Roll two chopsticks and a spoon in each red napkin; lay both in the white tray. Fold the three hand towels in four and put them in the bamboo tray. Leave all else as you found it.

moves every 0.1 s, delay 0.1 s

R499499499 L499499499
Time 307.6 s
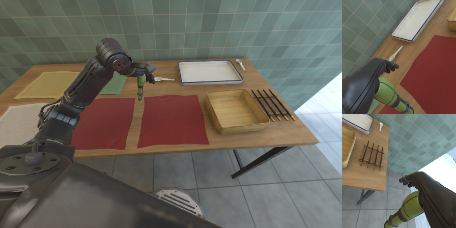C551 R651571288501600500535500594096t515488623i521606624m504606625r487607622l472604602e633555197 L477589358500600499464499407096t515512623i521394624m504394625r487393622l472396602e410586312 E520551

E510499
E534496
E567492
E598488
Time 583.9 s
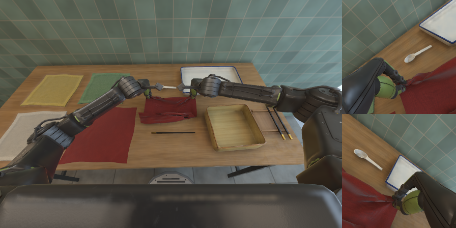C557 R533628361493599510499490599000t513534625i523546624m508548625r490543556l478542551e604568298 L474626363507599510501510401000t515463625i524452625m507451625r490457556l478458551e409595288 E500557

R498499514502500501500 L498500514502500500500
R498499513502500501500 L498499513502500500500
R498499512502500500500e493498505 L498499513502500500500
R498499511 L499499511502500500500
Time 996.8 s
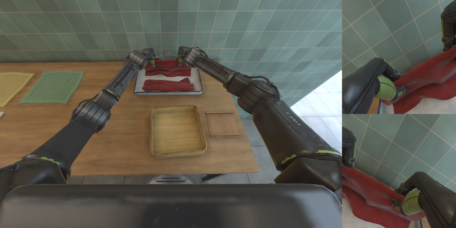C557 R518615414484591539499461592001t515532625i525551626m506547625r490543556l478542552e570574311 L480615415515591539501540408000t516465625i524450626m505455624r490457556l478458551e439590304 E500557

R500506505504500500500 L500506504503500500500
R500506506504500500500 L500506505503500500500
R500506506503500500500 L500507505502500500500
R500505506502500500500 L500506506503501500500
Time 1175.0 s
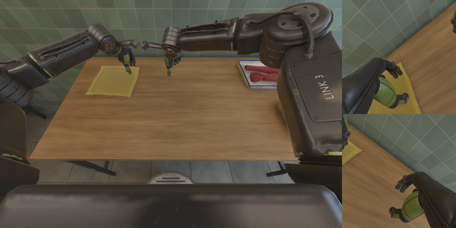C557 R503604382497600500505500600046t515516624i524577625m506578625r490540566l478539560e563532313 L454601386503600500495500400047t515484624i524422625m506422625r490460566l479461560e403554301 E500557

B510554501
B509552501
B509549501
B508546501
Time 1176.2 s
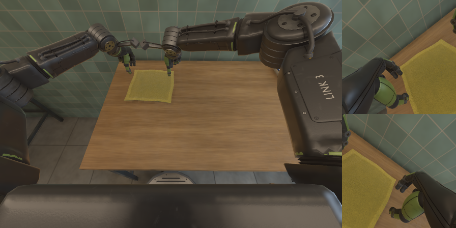C557 R503604382497600500505500600046t515516624i524577625m506578625r490540566l478539560e565532313 L454601386503600500495500400047t515484624i524422625m506422625r490460566l479461560e404554301 E500557

B502513500
B502509500
B501505500
hold
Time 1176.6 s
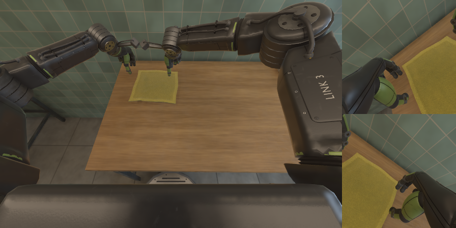C557 R503604382497600500505500600046t515516624i524577625m506578625r490540566l478539560e564532313 L454601386503600500495500400047t515484624i524422625m506422625r490460566l479461560e403554301 E500557

hold
R502506499 L502506499
R503515501 L503515500
R503520502 L503521502
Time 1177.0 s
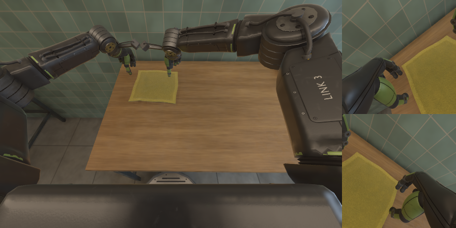C557 R503606382497600500505500600047t515516624i524577625m506578625r490540566l478539560e563533314 L454603386503600500495500400047t515484624i524422625m506422625r490460566l479461560e402555301 E500557

R503521502 L503521502500501500500
R504522501e502523503 L504522501
R504523501 L505522501
R505522501 L506523501
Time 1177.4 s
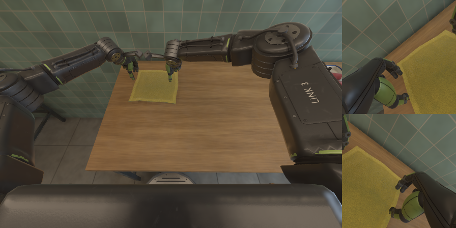C557 R505616383497600500505500600047t515516624i524577625m506578625r490540566l478539560e563540315 L455613388503600500494500400047t515484624i524422625m506422625r490460566l479461560e405559302 E500557

R504521501 L505522502
R504519501500501501500 L503520501
R504516501 L503516501
R502509500 L502509500
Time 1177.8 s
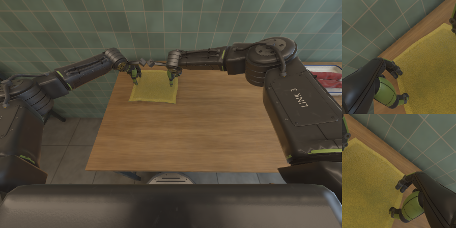C557 R506625384496600500506500600047t515516624i524577625m506578625r490540566l478539560e563547315 L457623389503600500494500400047t515484624i524422625m506422625r490460566l479461560e407564302 E500557

R501502499
hold
L501498498500501500500
hold
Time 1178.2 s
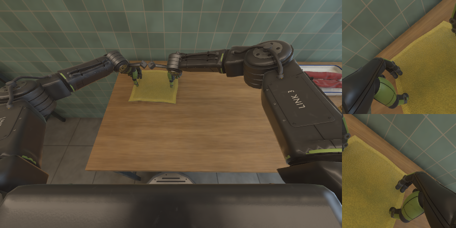C557 R506627384496600500506500600047t515516624i524577625m506578625r490540566l478539560e562549315 L457625389503600500494500400047t515484624i524422625m506422625r490460566l479461560e408566303 E500557

hold
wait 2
R502499499
hold
R502498499
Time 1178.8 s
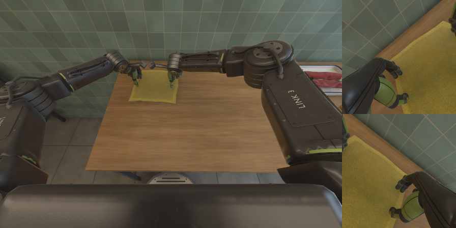C557 R507627384496600500506500600047t515516624i524577625m506578625r490540566l478539560e563549315 L457625389503600500494500400047t515484624i524422625m506422625r490460566l479461560e408566303 E500557

hold
hold
R501499499
R501501499 L501500499
R500503499 L501502499e503499502
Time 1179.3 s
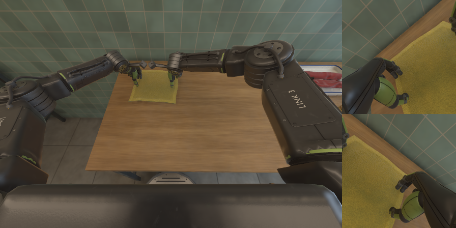C557 R507627385496600500506500600047t515516624i524577625m506578625r490540566l478539560e563549315 L457625389503600500494500400047t515484624i524422625m506422625r490460566l479461560e408566303 E500557

R500505499 L501504499e503500502
R500505499501500500500 L500504500e503502501
R500505498 L501505499e503505500
R499504499 L501504499501499500500e503503501
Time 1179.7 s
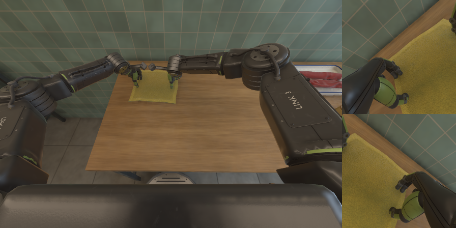C557 R506630385496600501506500600047t515516624i524577625m506578625r490540566l478539560e562550315 L457627389503600500494500400047t515484624i524422625m506422625r490460566l479461560e408566303 E500557

R500504499 L501504499
L500501499500500500500
R501500498 L501499499
hold
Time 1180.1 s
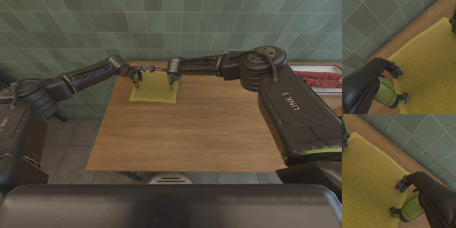C557 R506632385496600501506500600047t515516624i524577625m506578625r490540566l478539560e561552315 L457629389503600500494500400047t515484624i524422625m506422625r490460566l479461560e409567303 E500557

L501498499
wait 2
R501499499 L501500499
R501501499 L501501499
R501502499 L501502499
R501502499 L501501498
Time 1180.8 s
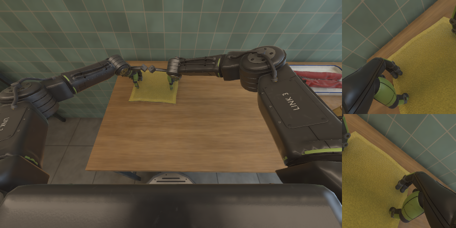C557 R506632384496600501506500600047t515516624i524577625m506578625r490540566l478539560e561552315 L457629390503600500494500400047t515484624i524422625m506422625r490460566l479461560e409567303 E500557

R501501499 L501501498
R500501499 L501502499
R500502499 L501502499
R501502499 L501502498
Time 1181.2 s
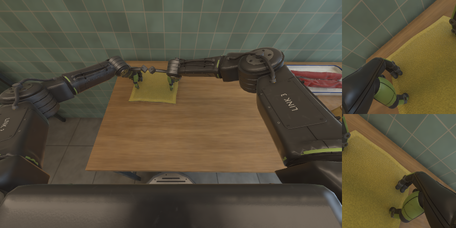C557 R506634385496600501506500600046t515516624i524577625m506578625r490540566l478539560e561553315 L457630390503600500494500400047t515484624i524422625m506423625r490460566l479461560e409568303 E500557

hold
Lm500499501
Lt500501501
Rt500500501m501501501
Rt500505500i500495500m501496500 Lt500495500i500505500m500505500
R501501499t500505500m500495500
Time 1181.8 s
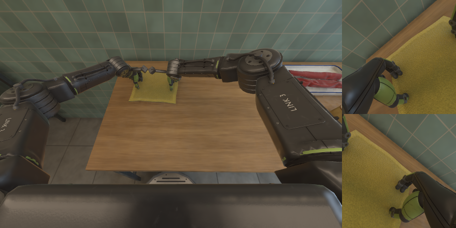C557 R506634385496600501506500600045t515517624i524576625m507577625r490540566l478539560e561553316 L457630390503600500494501400045t515483625i524423625m506423625r490460566l479461560e409568303 E500557

R501502499t500505500i500495500m500495500 Lt500495500i500505500m500505500
Rt500504500i500495500m500495500 Lt500495500i500505500m500505500
R501502498t500504500i500495500m500495500 Li500505500m500505500
Rt500505500i500495500m500495500 Lt500495500i500505500m500505500
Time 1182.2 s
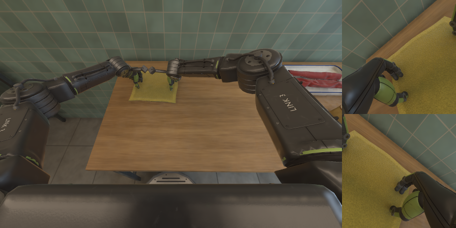C557 R506634385496600501506500600036t515520624i524571625m507571625r490540566l478539560e560553316 L457630390503600500494501400035t515479625i524429625m506429625r490460566l479461560e409568303 E500557

Rt500505500i500495500m500495500 L500503499t500495500i500505500m500505500
R502503499t500505500i500495500m500495500 Lt500495500i500505500m500505500
Rt500506500i500495500m500495500 Lt500494500i500505500m500505500
Rt500506500i500495500m500495500 Lt500494500i500505500m500505500
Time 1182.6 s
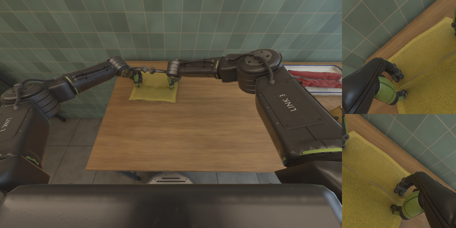C557 R506634385496600501506500600027t515523625i524565625m507565625r490540566l478539560e560554316 L457630390504600500494501400025t515475625i524435626m506435625r490460566l479461560e410568304 E500557

Rt500506500i500495500m500495500 Lt500494500i500506500m500505500
Rt500507500i500494500m500495500 Lt500494499i500506500m500505500
R502502499t500507499i500494500m500495500 L500502498t500493499i500506500m500505500
Rt500508499i500494500m500495500 Lt500493499i500506499m500505500
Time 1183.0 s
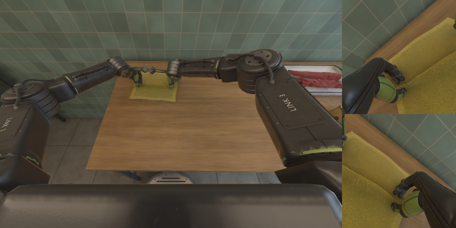C557 R506634385496600501506500600015t515528625i524558626m507559625r490540566l478539560e560554316 L457630390504600500494501400014t515470625i524441626m506441625r490460566l479461560e410568304 E500557

Rt500507499i500494499m500495500 Li500507500m500505500
Rt500506500i499493499m500495500 L500503498t500494500i500506500m500505500
R501503498t500502500i499494499m500495500 Lt500494500i500507499m500505500
Ri499494499m500495500 Lt500493499i500507498m500506499
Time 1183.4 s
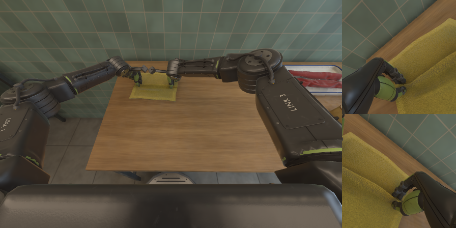C557 R506634385496600501506499600006t515532625i524553626m507553625r490540566l478539560e561553316 L457630390504600501494501400005t515467625i524447626m506445626r490460566l479461560e410568303 E500557

R502503498m500494500 L500503498t500498499i499506498m500507499
Rt501508498i499497499m499498499 Lt500492498i498503499m500503498
Rt501516496i498495498m499496497r500501498l500500498 Lt500485496i497505498m499505497r500500498l500500498
Rt502523493i497492497m499493496r500500497l501500497 Lt501478493i497508497m499507495r500500497l501500497
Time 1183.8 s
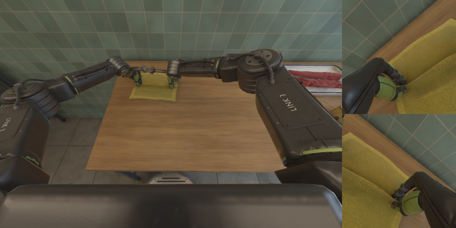C557 R506634385496600501506499600004t515531625i524549625m506550625r490540566l478539560e561553316 L457630390504600500494501400003t516467625i524450626m507448626r490460566l479461560e410568303 E500557

Rt502524493i498492497m499492496r500500497 L500502498t502477492i497509496m499509495r500500497
R502502499r500500497l501501497 Lr500500497l501499497
R502503499t502523492i497491496r500500497 Li497509496r500500497
Rm499491495r500500497l500500498 L500503498r500500497l500500498
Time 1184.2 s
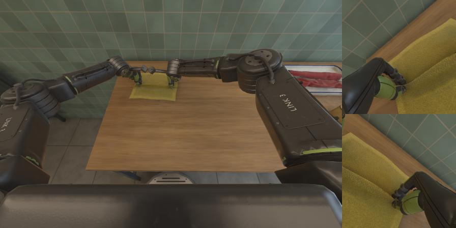C557 R506634385496600501506499600002t514533625i524549625m506550625r490540562l479540556e561553316 L457630390504600500494500400001t515465625i524450625m507448625r490460562l479460556e410568303 E500557

Rt503523492i497490496r500500497l500500498 Lr500500497l500500498
Rl500500498 Ll500500498
Rr500501497l500501498 Lr500499497l500499498
Rl500501498 Ll500499498
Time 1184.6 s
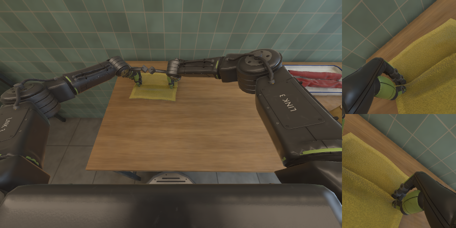C557 R506634385496600501506499600001t514534625i525549625m506550625r490540558l479540553e560554316 L457630390504600500494501400001t515465625i524450625m507447625r491460558l479460553e410568303 E500557

hold
Rr500501499l500501499 Lr499499499l500499499
Ll500499499
Rr499501499 Lr500499499
R502502499r499501499 Lr500498499
hold
R502503499r500501500
hold
L500502499
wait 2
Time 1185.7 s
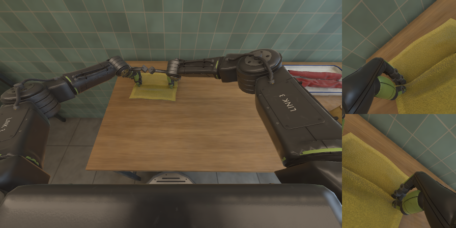C557 R506634385496600501506499600001t514534625i525548625m506550625r490543556l478542551e560554316 L457630390504600500494501400001t515465625i524450625m507447626r490457556l478458551e410568304 E500557

L500503498
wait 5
L500502499
hold
hold
R502499498 L500500498
R502496498 L500497498
R502494499 L500493499
R502490499 L500490499
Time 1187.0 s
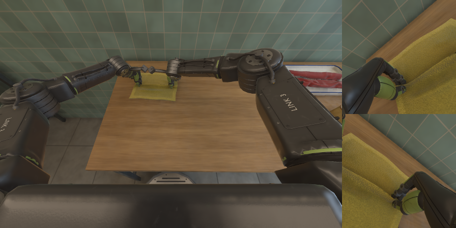C557 R506633385496600500506500600001t514534625i525548625m506550625r490543556l478542551e561553316 L457630390503600500494500400001t515465625i524450625m507447626r490457556l478458551e409568303 E500557

R502488498 L500487499
R502488498 L500487498
R502492499
hold
